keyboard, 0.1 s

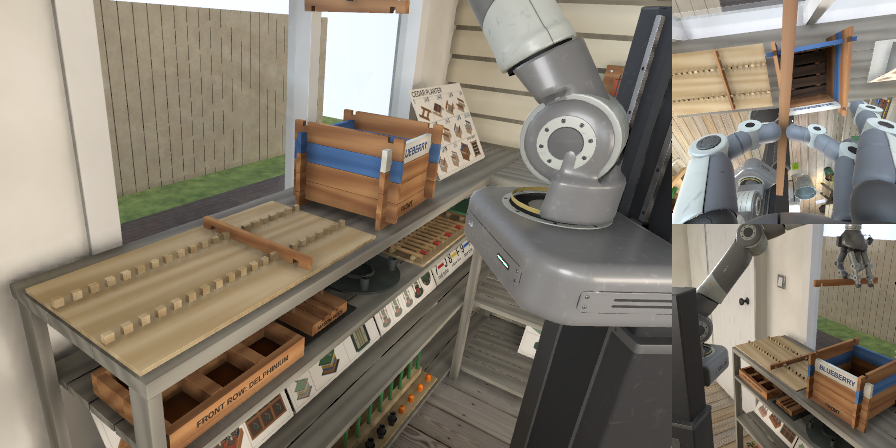R 35 -49 1151, 1 100 -1, 70 0 71, 5, tips 0 -16 158, 30 95 177, 0 13 160, -30 99 175. Base. Camera 448, 2 39 92, 100 -6 0

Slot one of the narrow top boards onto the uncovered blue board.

> a1 f13 w11 e7 x5
